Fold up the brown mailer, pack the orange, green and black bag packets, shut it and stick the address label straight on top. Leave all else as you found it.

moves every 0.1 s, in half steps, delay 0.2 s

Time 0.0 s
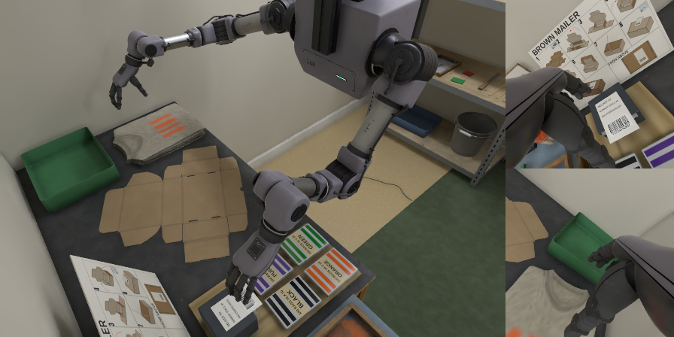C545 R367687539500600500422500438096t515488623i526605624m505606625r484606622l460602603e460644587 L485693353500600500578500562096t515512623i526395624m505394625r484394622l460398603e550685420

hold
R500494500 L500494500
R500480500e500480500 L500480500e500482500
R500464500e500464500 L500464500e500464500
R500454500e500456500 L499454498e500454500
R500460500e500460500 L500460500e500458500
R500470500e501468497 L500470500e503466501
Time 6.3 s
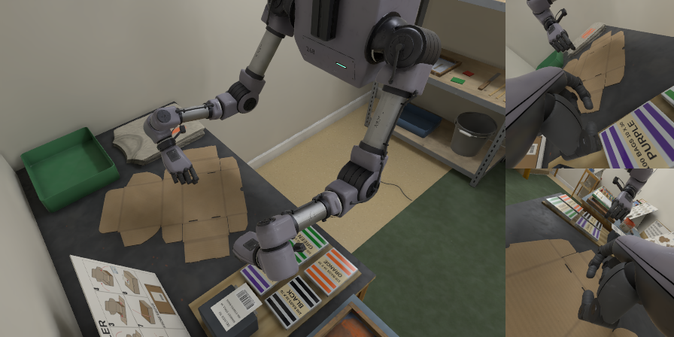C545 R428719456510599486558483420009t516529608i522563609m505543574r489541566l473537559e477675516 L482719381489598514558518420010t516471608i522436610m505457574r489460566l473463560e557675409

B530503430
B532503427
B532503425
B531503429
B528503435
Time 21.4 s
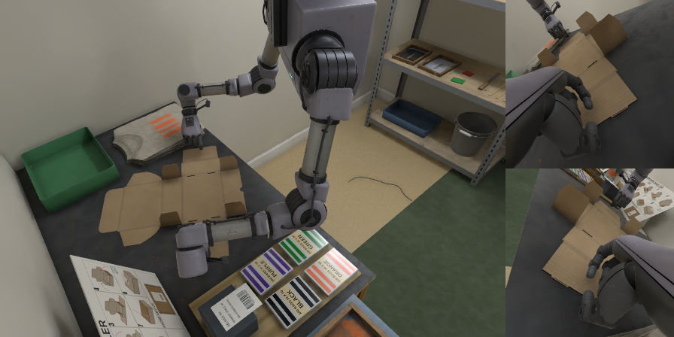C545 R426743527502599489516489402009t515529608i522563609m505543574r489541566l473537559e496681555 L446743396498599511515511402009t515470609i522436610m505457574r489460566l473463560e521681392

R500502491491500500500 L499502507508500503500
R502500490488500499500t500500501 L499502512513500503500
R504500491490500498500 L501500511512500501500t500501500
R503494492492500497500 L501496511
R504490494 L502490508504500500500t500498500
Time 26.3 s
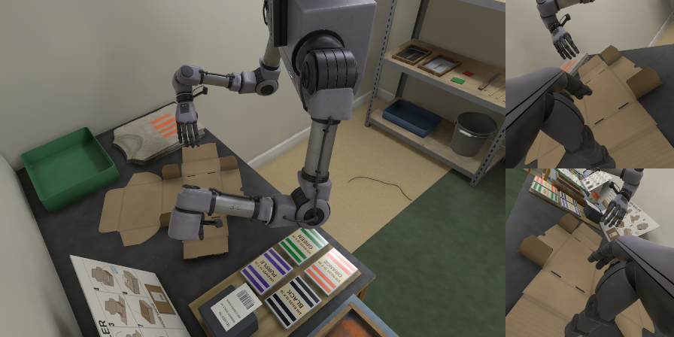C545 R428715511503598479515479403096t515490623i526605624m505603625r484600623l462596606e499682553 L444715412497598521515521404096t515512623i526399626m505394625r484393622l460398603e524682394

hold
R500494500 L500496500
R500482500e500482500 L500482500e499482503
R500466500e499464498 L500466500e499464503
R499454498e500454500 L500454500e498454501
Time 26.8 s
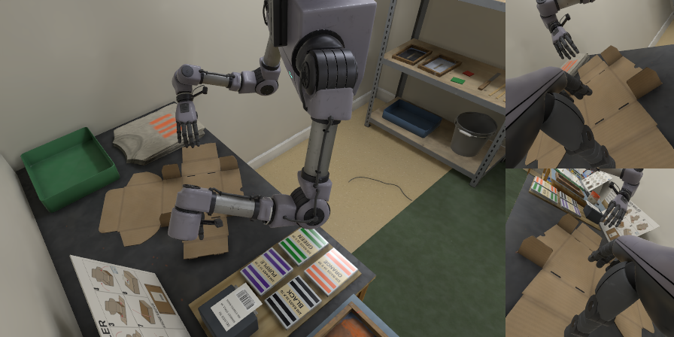C545 R428715511503598479515479403096t515488623i526606624m505606625r484606622l460602603e499682554 L444715412497598521515521404096t515512623i526399626m505394625r484393622l460398603e524682394

R500450500e498456501 L500450500e500456500
R500454500e498456501 L500454500e500456500
R500468500e501460497 L500468500e500460504
R500484500 L500484500
hold
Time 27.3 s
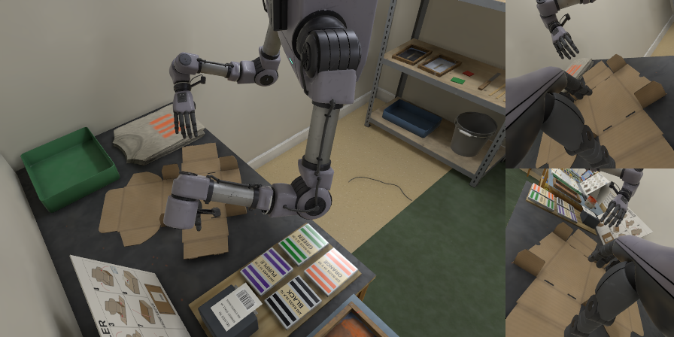C545 R428702511503598480515479403096t515488623i526606624m505606625r484606622l460602603e498671554 L444702412497598521515521403096t515512623i526399626m505394625r484393622l460398603e524671393

hold
R500498500
hold
R502500499t500506501i500496501m500499500r500499500l500499500 L498500501t500499500i500499499m500501500r500501500
R520508494499500512500t500509501i499492501m500495500r500495500l501497502 L467512515497500495500t500496501i500502500m500505500r500505500l501503501
R542520490496500527500t500511501i499490501m500492500r501492500l501495503 L427524533495502489500t500493501i500505499m500508500r501508500l501505503
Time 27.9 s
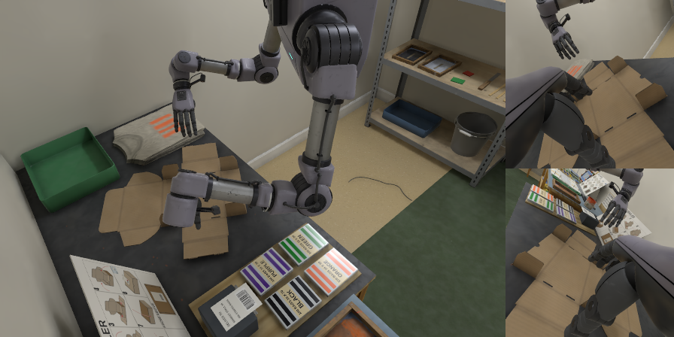C545 R428701511503598479515479403096t515488623i526606624m505606625r484606622l460602603e499669553 L444701412497598521515521404096t515512623i525399626m505394625r484393622l460398603e524668394

R555526490496500536500t500511500i499490500m500490500r501490500l502493504 L402530550495502485500t500490501i499506499m500510500r501510500l502507504
R556528487497500538500t500511500i499490500m500490500r501490500l502493503 L400532551494502483500t500489500m500510500r501510500l502507503
R558528482494500537500t500511500i499490500m500489500r501490500l502493503 L398532547494502483500t500489500i499506499m500511500r501510500
R557528484496502536500t500511500i499489500m500489500r501490500l502492502 L400530546494500483500t500490500i499508500m500511500r501510500l501505502
R556528487496502536500t500511500i499489500m500489500r501489500l502491502 L432520535495500489500t500489500i499510500m500511500r501511500l501504501
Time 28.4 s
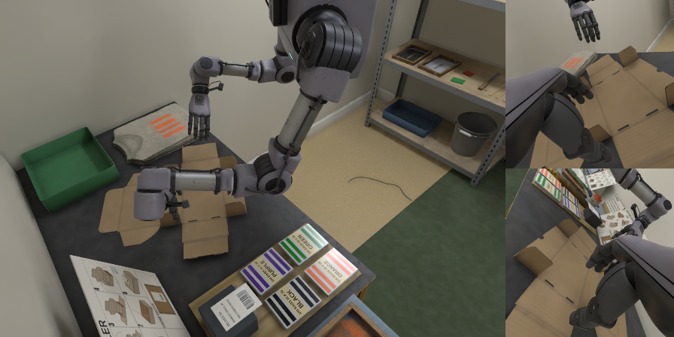C545 R439707508478595477520481404071t515505624i524589625m505594625r485593622l462593608e518670555 L424709421509598518516516403077t515499624i525408626m505407625r485407622l463409608e500666409

R560530485496500536500t500511500i499489500m500489500r501489500l502490501 Lt500489500i499510500m500511500r501511500l501506500
R560530485496500536500t500510500i499490500m500489500r501489500l502491500 Lt500489500i499510500m500511500r501511500l502509500
R560530485496500536500t500509500i500495500m500489500r501489500l502490500 Lt500490500i499511500m500511500r501511500l502509499
R555530485496500536500t500501500i499495500m500490500r501493500l502491500 Lt500490500i499511500m500507500l502510500
R555530485497500538500t500502500i500495500m500495500r500495500l501495500 Lt500492500i500505500m500505500r500505500l502510500
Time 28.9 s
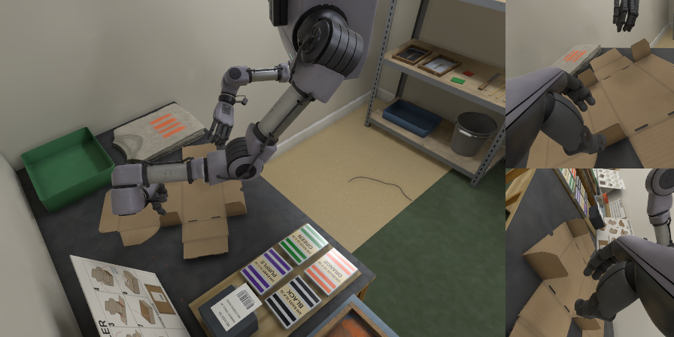C545 R453714504448581473525484404037t515522624i523573626m505576625r487576622l465578610e545665551 L413712426516598515517513402044t515483624i523423626m505424625r487424622l465420610e482656415

R557532484495502539500t500499500i500498500m500500499r500496500l501497500 Lt500498500i500504500m500504500r500504500l501505500
R557532484495500539500t501511498i500495499m500498499l501497500 Li500501500m500501500l501504500
R555532485496500536500t500501500i500499500m500498500l500498500 L499500503t500496499i500505499m500502499
R552530487496500536500t500502500i500498500m500500501l500498500 Lt499500500i500501500m500501500l500501500
R536520491497500524500t500509498i500494499m500498500 Lm500500501
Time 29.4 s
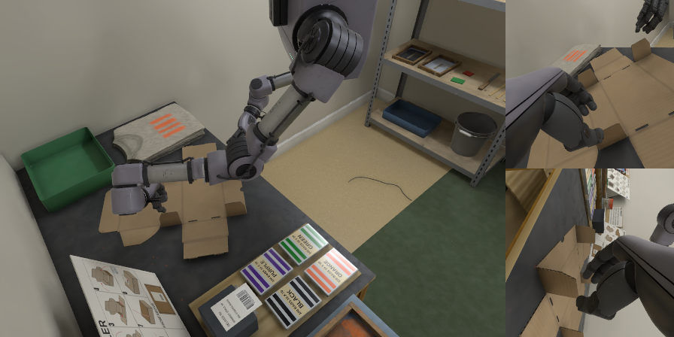C545 R467721500424558471529490405024t516528624i522567625m505569625r487568622l467570610e564656548 L413712426515598515517512402029t515476624i522432626m505431625r487432622l467431609e482657415

R514508497t500499500i500501500m500499500 Lt500495499i500502499m500502500
R500500500501498502500m500499500 Lt500499500i500499500m500501500
Li500499500
Lm500499500
R499500498500500500500 L500502500
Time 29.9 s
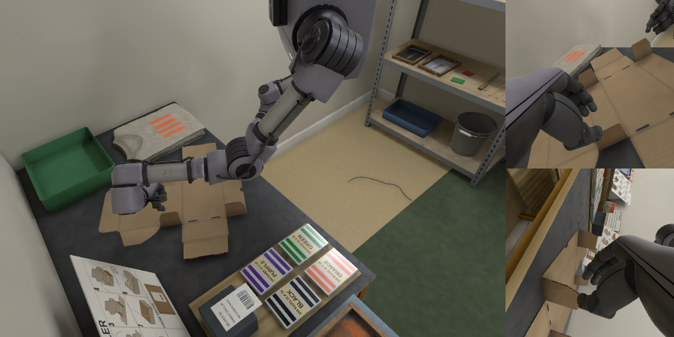C545 R473724499416546470529492405024t515528624i522567625m505567625r487568622l467569610e568653549 L413712427515598515517512402024t515472624i522434625m505433625r487432622l467431609e482657415

R483508493500502500500 L504518503496502500500
R467520488503506501500 L507540505493502499500
R457524486504508500500 L509550509493502499500
R459522485504508500500 L507548505493500499500
R463520490504506500500 L507542505493500499500
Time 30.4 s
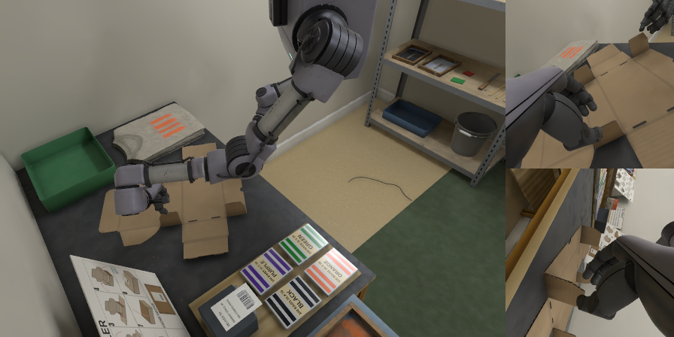C545 R468727497416546473527494404025t515527624i522567625m505567625r487568622l467569610e566655546 L414718427516598512516509402026t515473624i522433625m505432625r487432622l467431609e482657417

R467518492503506501500 L506536504493502499500
R470516493503506501500 L505534504494502501500
R473516491 L504532503494500501500
R481510494502502499500 L504522503496500500500
R492504497502502499500 L503510501
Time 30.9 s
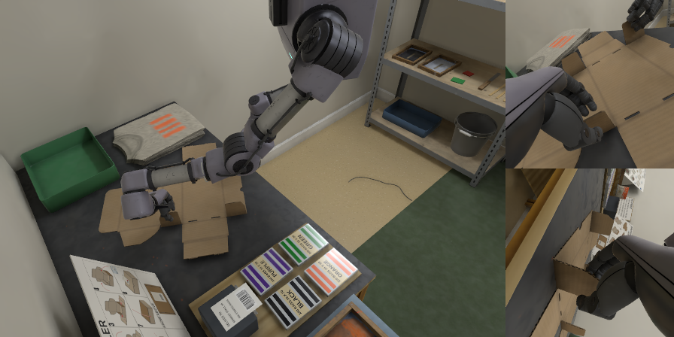C545 R459732495414547479522496402026t515527624i522567625m505567625r487568622l467569610e560661538 L415728428516598506515503401026t515473624i522433625m505432625r487432622l467431609e481656419

hold
Ri500499500m500499500r500498500l500498500 Lm500501500r500502500l500501500
Rt500503500i500496500m500496500r500495500l501495500 Lt500496500i500504500m500505500r500505500l501505500
Ri500495500m500495500r501494500l501494500 Lr501506500
Ri500495500m500495500r501494500l501493500 Lt500496500i500505500m500505500r501506500l501505500
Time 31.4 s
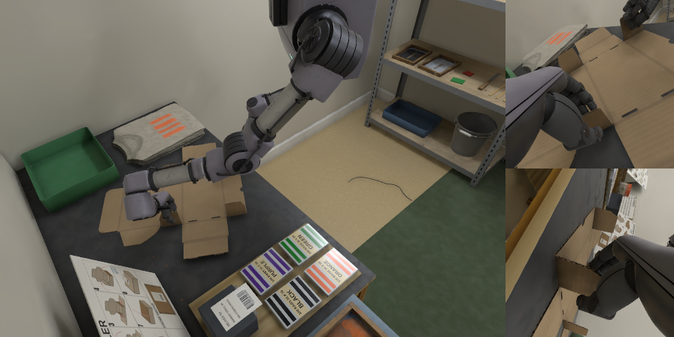C545 R457733494414547480521497402025t515527624i522567625m505567625r487567622l468568610e558662536 L416730428517598505515502401026t515473624i522433625m505433625r487434622l467432609e480655419

Rt500503501i500495500m500495500r501494500l501493499 Lt500496500i500505500m500505500r501506500l501505500
Ri500495500m500495500r501494500l501493499 Li500505500m500505500r501506500l501505500
Rt500504500i500495500m500495500r501494500l501494500 Lt500496500i500505500m500505500r501506500l501505500
Rt500506500i500495500m500495500r501494499 Lt500496500i500505500m500505500r501506500l501505500
Rt500506500i499495500m500495500r500495499l501496500 Lt500496500i500505500m500505500r500505499l501505500
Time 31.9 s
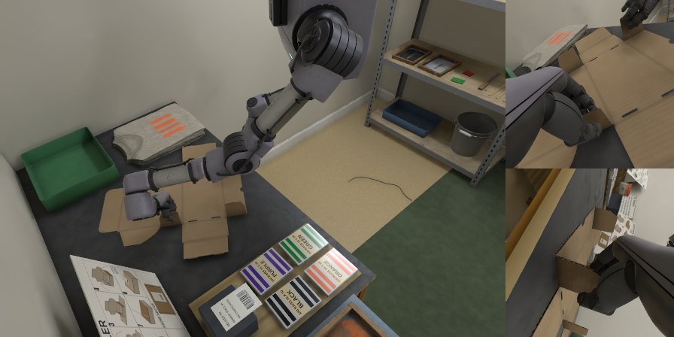C545 R457733494414547480521497402012t515531625i521559625m505558625r488557622l470557609e558662536 L416730428517598505515502401011t515467624i522441625m505441625r488443622l469440609e480655419

Rt500505500i499494500m500495500 Lt500496500i500505500m500505500l501505500
Rt500506500m500496500 Lt500496500i500505500m500504500
Rt500505499i500498499m500499500r500497500l500498500 Lt501491497i500504498m500502499l501504500
Rt501517493i499492496m500497497r500496500l501497500 Lt503479491i499510495m500504497r500503499
Rt503529486i499486493m500493495r500497498 Lt504469484i499515492m500508495r500505498
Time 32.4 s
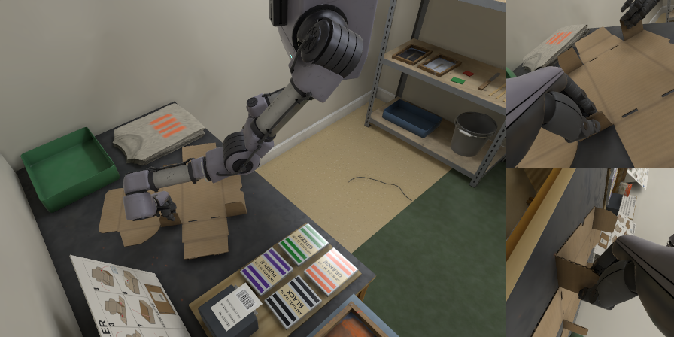C545 R457733494414547480521497402000t515537625i521553626m505552626r489552621l471552609e558662536 L416730428517598505515502401001t515463625i521448626m505448626r489448622l471447610e480655419

Rt504532483i499482491m500492495r500495498 Lm500508495
Rt504531484i498481491m500491496 Lt504471486i499517492m500510495r500506497l500503499
Rr500496498l500499500 Ll500504499
Rr500496498 Ll500503499
Li499516492
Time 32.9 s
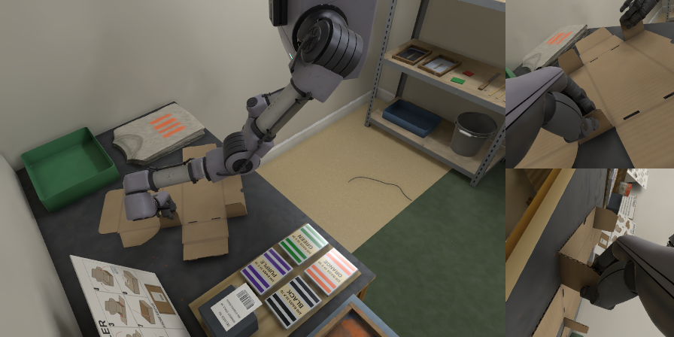C545 R457733494414547480521497402000t515540624i521553625m505551625r489549621l472549609e558662536 L416730428517599505515502401000t515460623i521448625m505448625r489448622l471450609e480655419

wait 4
L497498499
hold
hold
L499500498
hold
hold
R494496496503502487500 L507498501500506513500
R487492496507504474500 L517496503499512530500t505471486l499501500
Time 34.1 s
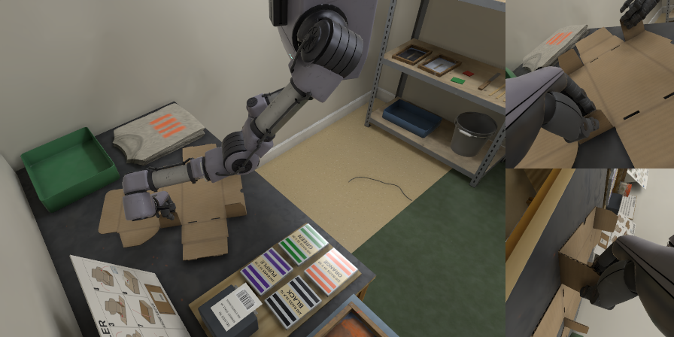C545 R457733494414547480521497402000t515540624i521553625m505551625r489549621l472548609e558662536 L416730428517598505515502401000t515460623i521449625m505448625r489448621l472451609e480655419

R484490495508504467500 L526496502498516535500l499501500
R482492496507502465500 L525498505496516536500l499501500
R479494497505502466500 L522500507494516537500
R479494497505502466500 L523502506493516535500
R480496497505502466500 L523502506492516533500
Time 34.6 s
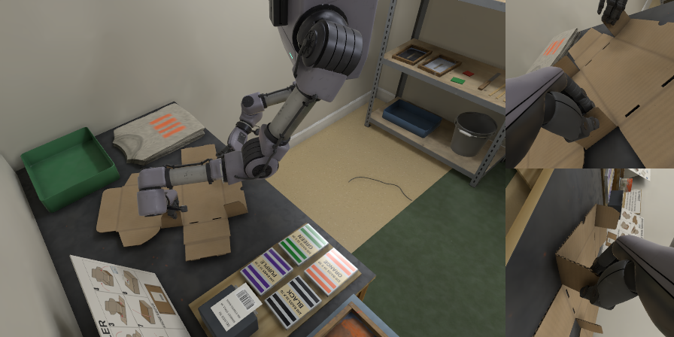C545 R455732493426565484519498402000t515540624i521552625m505551625r489549621l472548609e556663528 L419729429494600502504502400000t515460623i521447625m505448625r489450621l472452609e494664423

R479498495505500466500 L523504506493516530500
R479500495506500468500 L521504505493510526500t503472486i498520491r500502499l500501500
R479502495506500468500t505532484i499483492m500493497 L521506505496506522500
R481504494506498468500 L522508507497502521500
R479506495507496470500 L522510507497502521500
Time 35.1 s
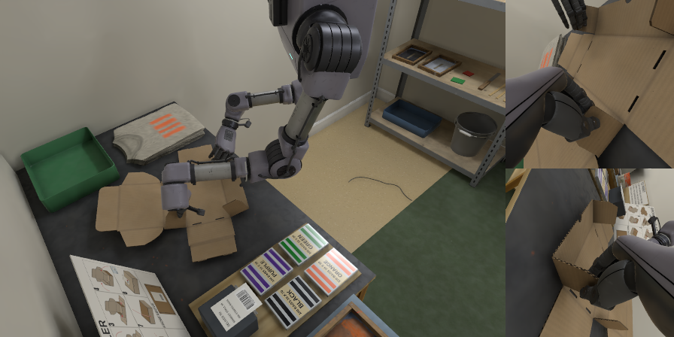C545 R450732493447584488518497402000t515539624i521551625m505551624r489549621l472548609e545667522 L423730430466594497492494400000t517460623i521446625m505450625r489452620l472452609e510670428

R482510496506496472500 L524512508498502519500
R484510495505496475500 L524514508499502516500t501472486m500507496r500501500l500499500
R487512497505494479500 L524518508499502512500
R487514497503494485500 L523518506499502507500
L521518505
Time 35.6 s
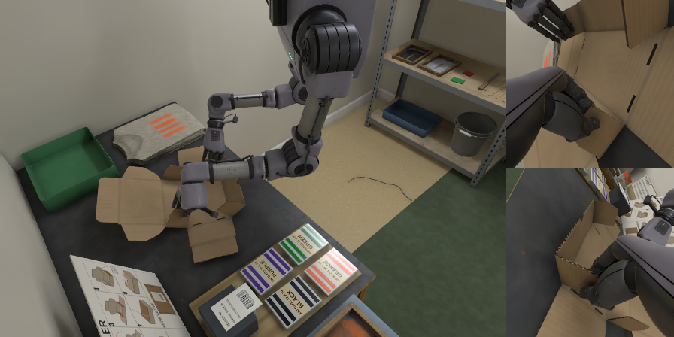C545 R446732492470595492520498402000t515539624i521552625m505551624r489549621l472548609e531671519 L427730430449586495493490401000t516460623i521446626m505450625r489452620l472453609e522672432

hold
hold
hold
R504510503 L508516507 B500500501
R505510504500502500500 L505516509503504496500 B499499505
R504510507500504500500 L500516513503506496500 B498497510
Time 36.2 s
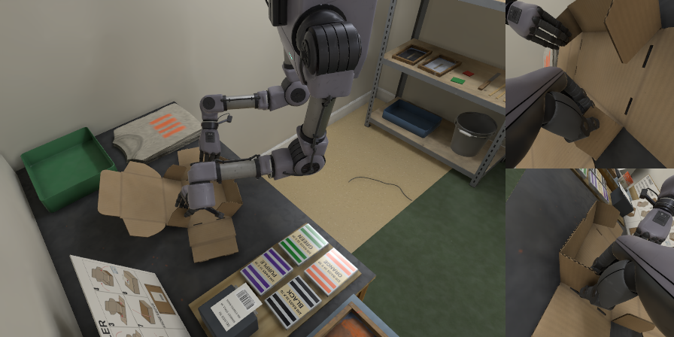C545 R444733491476597493522498403000t515539624i521552625m505551625r489549621l472548609e525672518 L428730431445583494494488401000t515460623i521446626m505450624r489452620l472452609e526672433

R503508510500506500500 L497516517501508497500 B497495515
R505508513500506500500 L494516519501510497500 B497494517
R505510513500506500500 L494516519503510496500 B496494519
R502510513500506500500 L494516519502510495500i498521489m500506496l500501500 B496495519
R504510512500506500500 L496516518500510496500 B497495517
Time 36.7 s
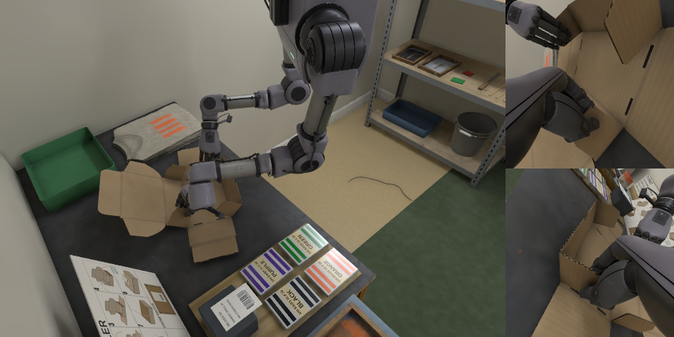C545 R444733491476597493522498403000t515539624i521552625m505551625r489549621l472548609e525672522 L428730431445583494494488401000t515460623i521446626m505450624r489452620l472452609e525672435

R505510509500506500500 L498516514501508497500 B498496513
R504510507r500495498 L501516511503506496500 B499497509
R505510504
hold
hold
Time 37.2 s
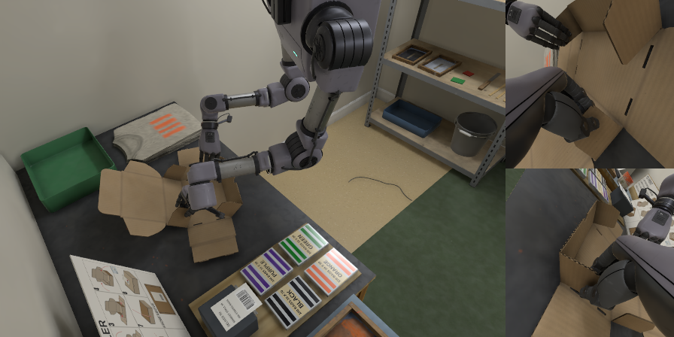C545 R444733491476597492522498403000t515539624i521552625m505551625r489549621l472548609e525672526 L429731431445583494494489401000t515460623i521446625m505450624r489452620l472453609e524671438

hold
R497510495502488495500t506534482i498481490r500495497 L510508502503490489500t502470484i498523488m500508496
R491518487505476488500 L519512502503482480500i498524488
R486524482505478484500t506535481 L526520502503488489500
R489526483504486482500m500492496 L530524502500496504500
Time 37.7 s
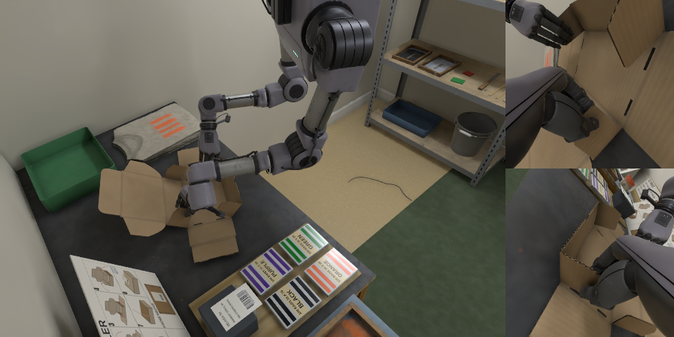C545 R443733491479597492528498404000t515539624i521551625m505551625r489549621l472548609e523672526 L429730431448585492499490401000t515459623i521446625m505449624r489451620l472453609e524671438

R495526485504494482500 L539528502498500510500
R494526488503496485500 L539532502497502508500t506468483i498521490r500503499
R495526489503498485500 L536534500498502505500
R495526494503500485500t506534482i499483492m500491494r501491495 L534538501498502505500
R500520496502500490500 L530540501496502506500
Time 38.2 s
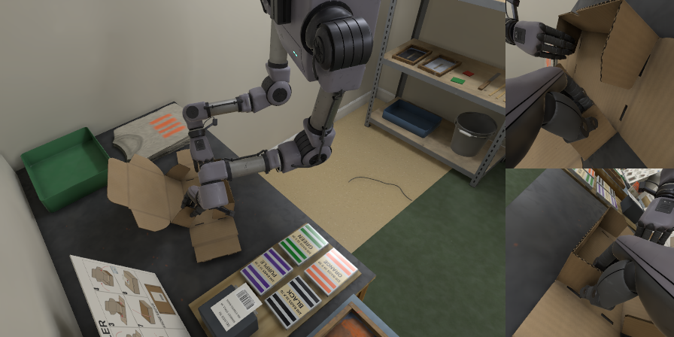C545 R440737487495600496536498407000t515540624i521551624m505552626r489552622l472548609e508672521 L434732431443581489504489401000t514458622i521444626m505449625r489452620l472453609e531671441

L526542502496502506500
L521542503499502507500
L516538501499500507500
L510528502501496511500
L505520502505492513500
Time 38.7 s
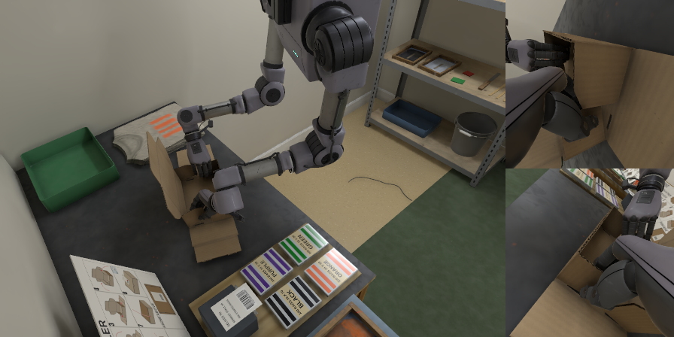C545 R439739487501600497537497407000t515540624i521551625m505552625r489552622l472548609e502672520 L439738431434574487505487401000t516456622i521442626m505448625r489453620l472453609e540672442

L507516501507490514500
L504514500508490516500
L504514500508490516500t503472485m500510495r500503499
L504512500507492514500
Rt507533482m500490494r501490494 L506514499505494509500m500511494r500506497
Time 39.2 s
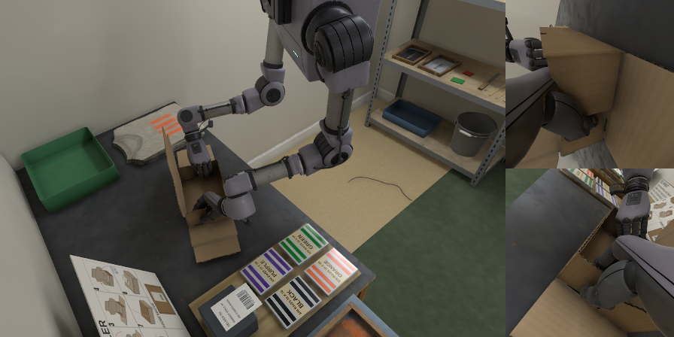C545 R439739487501600497536497407000t515540624i521551625m505552625r489552622l472548609e502672520 L439739432425564484514493401000t516456622i521443626m505447625r489451621l472453609e546672441

R506510499 Lr500505498
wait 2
Rt505526488i499487494m500493496r500493496
Rt502509497i500496498m500497499r500498499
Rt500499500i500501500m500501500r500501500
Rl500501500
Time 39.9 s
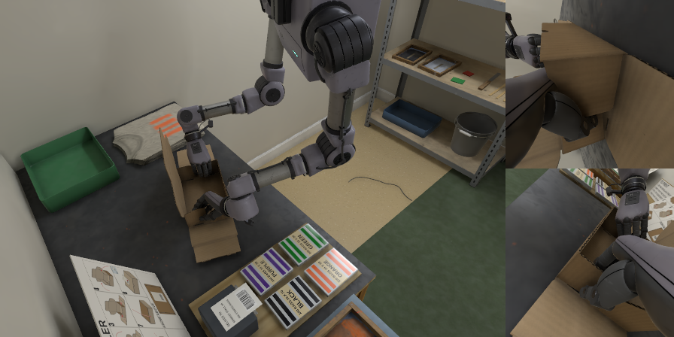C545 R439739487501600497536497407000t516539624i521551625m505552625r489551621l472548609e502672520 L439739432424562483518496402000t516456622i521443626m505447626r489450622l472451610e548672440

Ri500501500m500501500r500501500l500502500
Rt500500499i500501500m500501500r500501500
Rt500498500i500503500m500504500r500503500l499504500
Rt500494500i501508500m500508500r499509500l498508500
Rt500490500i501511500m500511500l497512501
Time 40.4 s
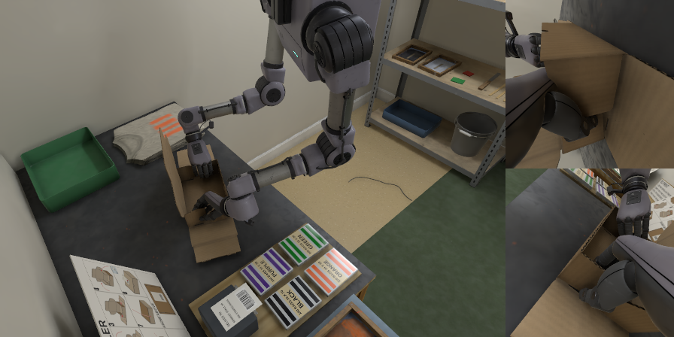C545 R439740487501600497536497407002t515537624i521553625m505554625r489553622l471550609e503672520 L439739432424562483518496402000t516456622i521443626m505447626r489450622l472451610e548672440

Rt500492500i501510500m500509500r499509500l497513500
Rt500496500i501506501r499506500
Rl499506500
Rm500501500
Rr500501500
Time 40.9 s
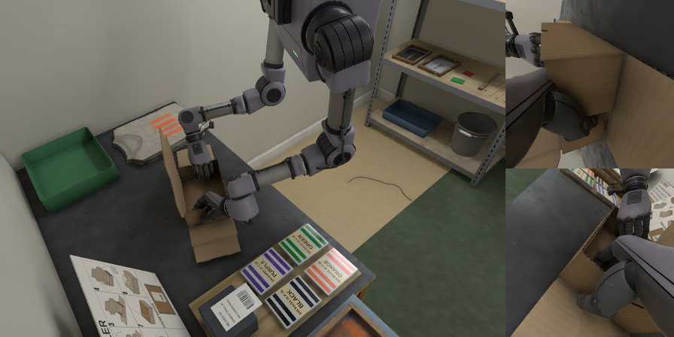C545 R439740487501600497536497407023t515527624i522566625m505566625r488565622l468565609e503672520 L439739432424562483518496402000t516456622i521443626m505447626r489450622l472451610e548672440

R503494501
R503460505495506498500
R502424513492512497500t500498501i500502500m500502500r500502500l500502500
R499408525488514495500t500495501i501506500m500505500r500505500l499505500
R492412533486512494500t500492500i501508500m500508500r499507500l498507500
R478426549483506493500m500506500
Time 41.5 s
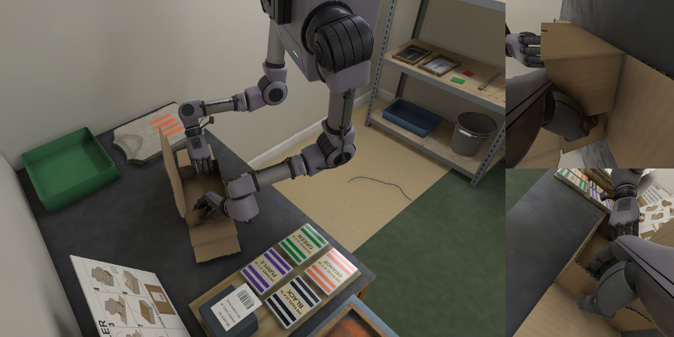C545 R439732488501600494532494406025t515527624i522566626m505567625r487567622l468568610e505672523 L440739432424562483518496402000t516456622i521443626m505447626r489450622l472451610e548672440

R467442564480502492500
R459470577481502494500t500499500r500501500
R455496584484502495500
R455522584487500496500
R458538580490500498500
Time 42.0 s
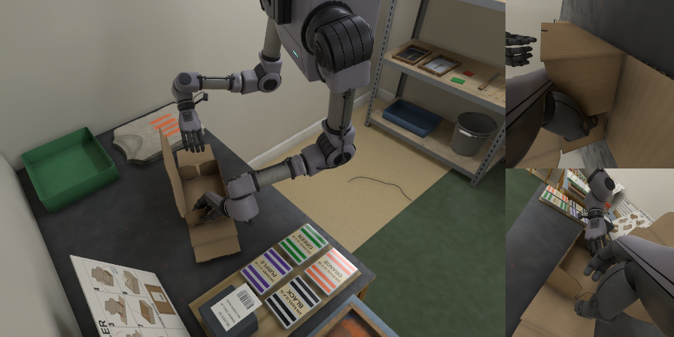C545 R433715501506598479526479406040t515519624i523574626m505574625r487574622l466575610e499671546 L440739432424562483518496402000t516456622i521443626m505447626r489450622l472451610e548672440

R459544579493500499500
R465540572495500498500
R477526548
hold
hold
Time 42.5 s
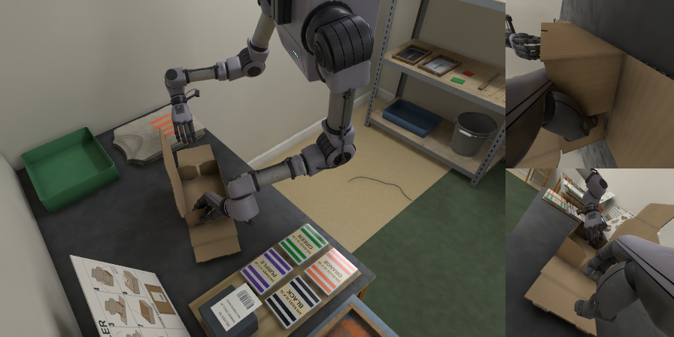C545 R421723521508595471526469408040t515519624i523574626m505574625r487574622l466575610e485664561 L440739432424562483518496402000t516456622i521443626m505447626r489450622l472451610e548672440

hold
hold
hold
hold
R504502500
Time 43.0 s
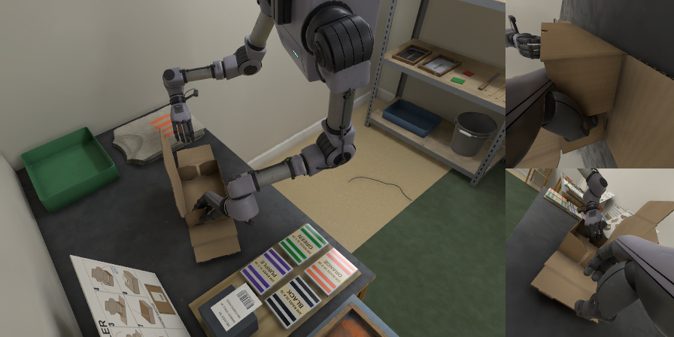C545 R420724523508595471525469408040t515519624i523574626m505574625r487574622l466575610e483663561 L440739432424562483518496402000t516456622i521443626m505447626r489450622l472451610e548672440

hold
hold
hold
R504536494
R504570487
R508574480
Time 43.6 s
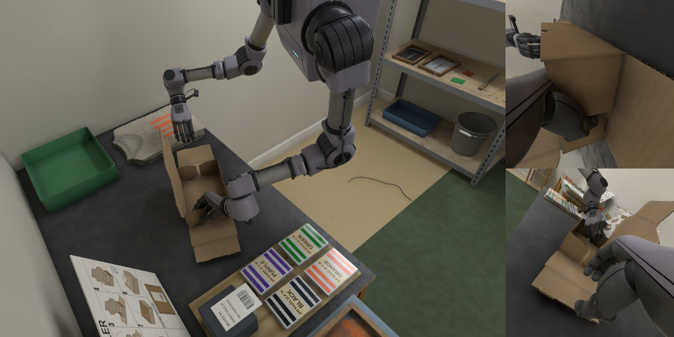C545 R420724523508595471525469408040t515519624i523574626m505574625r487574622l466575610e483664562 L440739432424562483518496402000t516456622i521443626m505447626r489450622l472451610e548672440

R507550483
R508530480
R510512475500500500500
R512488471497500499500
R511470472496500500500
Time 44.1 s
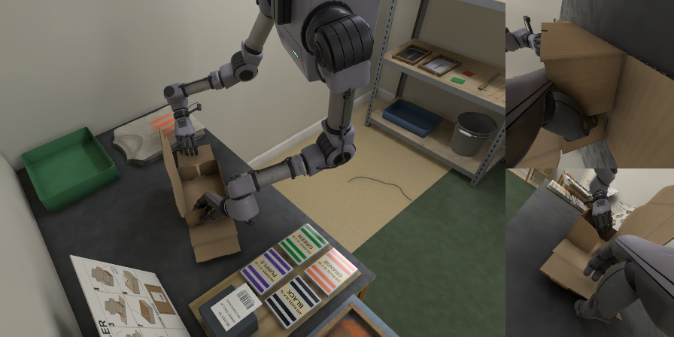C545 R422739518509595470526469408040t515519624i523574626m505574625r487574622l466575610e479665553 L439739432424562483519496402000t516456622i521443626m505447626r489450622l472451610e548672440

R511460474495500498500
R513456473495500498500
R515456472
R513458469497500499500
R513458464500500500500t501502500
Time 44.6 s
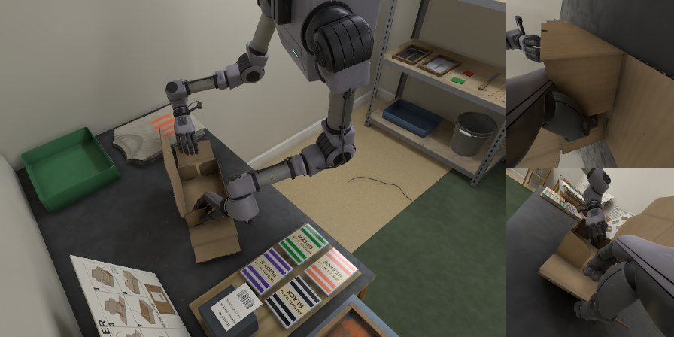C545 R424729511509594467525466409041t515518624i523574626m505574625r487574622l466575610e485667553 L439739432424562483518496402000t516456622i521443626m505447626r489450622l472451610e548672440

R515462463503500501500
R518464460504500500500t501504500
R518466455507500501500
R518472452509500500500
R519474450507500501500t501505500
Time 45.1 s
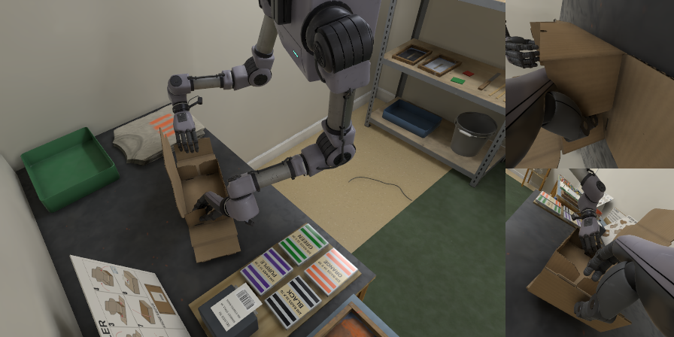C545 R427719502508595470526468409042t514517625i523574626m505574625r487574622l466575610e492669550 L439739432423562483518496402000t516456622i521443626m505447625r489450622l472451610e548672440

R519480450507500501500t501504499
R519484450505500502500t501504499
R520488447504500500500t502503499
R520494447
R519498445
